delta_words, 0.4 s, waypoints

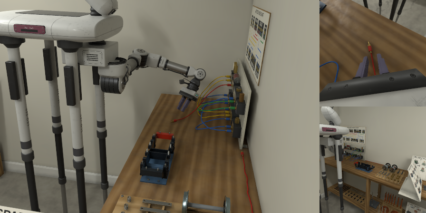R 148 648 1602, -46 82 -34, -60 0 80, 25. Base. Camera 717, 1 37 93, 100 -4 0

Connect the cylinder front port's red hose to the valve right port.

R left 32 down 52 near 36 ccw 2 B500500500
